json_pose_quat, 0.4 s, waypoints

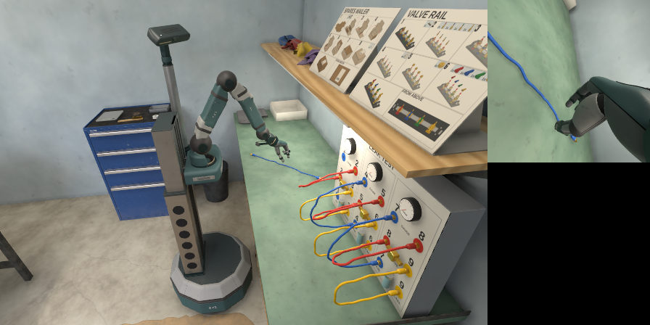R 536 103 94, 29 -28 -91, 77 64 5, 22, tips 15 21 124, 15 72 125, 7 44 74. Base. Camera 190 -1246 909, 6 85 -52, 99 -10 -6
{"arm": {"position": [0.536, 0.103, 0.094], "rotation": [0.196, 0.419, 0.884, -0.067], "gripper": 0.022, "thumb": [0.015, 0.021, 0.124], "index": [0.015, 0.072, 0.125], "middle": [0.007, 0.044, 0.074]}, "base": [0.000, 0.000, 0.000]}

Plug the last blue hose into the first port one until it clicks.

{"arm": {"position": [0.651, -0.002, 0.085], "rotation": [0.286, 0.408, 0.857, -0.132], "gripper": 0.021, "thumb": [0.014, 0.021, 0.124]}}
